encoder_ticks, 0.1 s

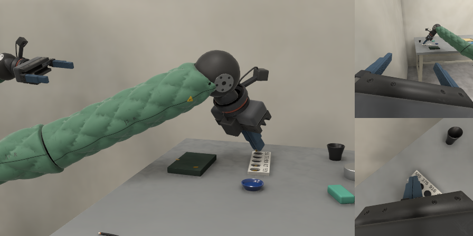R joints 17 10 27 92 23 -80 147, 810 -567 851, 61 8 -79, 13 -99 0, 0. L joints -9 20 -16 128 70 -40 117, 573 38 988, 54 -84 -7, -82 -50 -26, 110. Torso joints 810. Camera 206 -1166 1093, 54 81 -21, 83 -56 -3
2244,2167,2353,3098,2304,1134,3718,0,1947,2275,1864,3503,2847,1595,3381,110,810

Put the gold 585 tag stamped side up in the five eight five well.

2249,2167,2351,3091,2302,1137,3718,0,1947,2275,1864,3503,2847,1595,3381,110,810
